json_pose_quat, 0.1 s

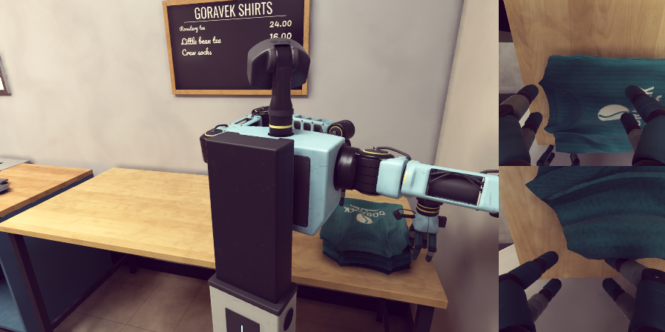R 310 -360 78, 0 0 -100, 97 24 1, 51, tips 19 -34 131, 19 33 131, -19 33 131, -19 -33 131. L 308 -89 211, 0 0 -100, 97 24 0, 98, tips 19 57 132, 19 -57 132, -19 -57 131, -19 57 131. Base. Camera -666 -364 668, 79 51 -34, 53 -85 -3
{"right": {"position": [0.310, -0.360, 0.078], "rotation": [0.001, 0.615, 0.788, 0.003], "gripper": 0.051, "thumb": [0.019, -0.034, 0.131], "index": [0.019, 0.033, 0.131], "middle": [-0.019, 0.033, 0.131], "ring": [-0.019, -0.033, 0.131]}, "left": {"position": [0.308, -0.089, 0.211], "rotation": [0.000, -0.616, -0.788, 0.003], "gripper": 0.098, "thumb": [0.019, 0.057, 0.132], "index": [0.019, -0.057, 0.132], "middle": [-0.019, -0.057, 0.131], "ring": [-0.019, 0.057, 0.131]}, "base": [0.000, 0.000, 0.000]}

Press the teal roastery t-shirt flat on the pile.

{"right": {"position": [0.312, -0.367, 0.078], "rotation": [0.001, 0.616, 0.788, -0.001], "middle": [-0.019, 0.034, 0.131], "ring": [-0.019, -0.034, 0.131]}, "left": {"index": [0.019, -0.058, 0.132]}}
